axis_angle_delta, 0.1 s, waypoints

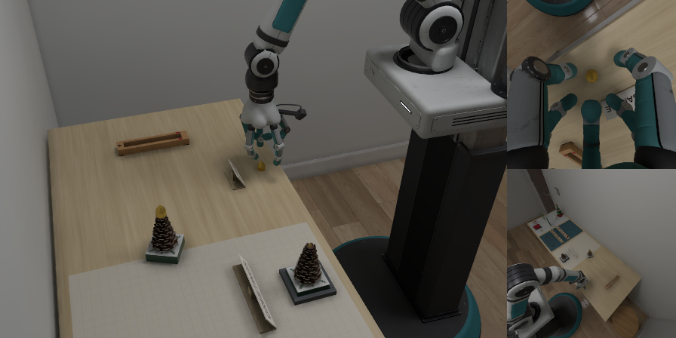R 467 -19 65, 0 0 -100, 99 13 0, 45, tips 0 -43 147, 55 -18 151, 17 23 147, 12 -16 98, -28 -9 147. Base. Camera 785 1111 891, -20 -77 -60, -97 25 0

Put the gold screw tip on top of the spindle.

position: 0.0 0.0 -0.3; rotation: 0.61 -0.67 -0.43 0.4; gripper: 3.9; thumb: 0.0 0.5 0.0; index: 1.7 -0.5 -0.4; middle: 0.1 0.2 0.0; ring: -3.0 4.1 4.9; little: -0.2 -0.1 0.0
base: 0.0 -0.1 0.0
